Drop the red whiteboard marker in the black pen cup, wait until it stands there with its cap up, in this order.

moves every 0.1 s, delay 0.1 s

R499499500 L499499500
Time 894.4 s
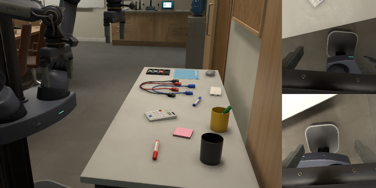C520 R426581495500600500456500410110e351506482 L470557574500600500456500410110e411507624

B503499494
B509496480
B517491462
R500501498 L500500498 B523487447
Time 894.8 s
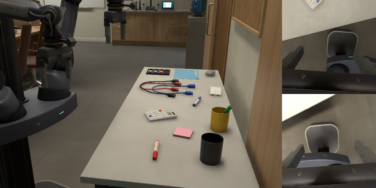C520 R425581491500600500453500412110e350506481 L472557568500600500453500412110e413507621

B527485439
B527486440
B523488448
B517491461
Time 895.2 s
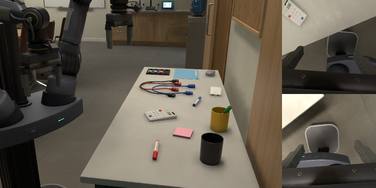C520 R420582470500600500438500421110e344506474 L479557537500600500439500421110e429507602

B508495481
hold
hold
hold
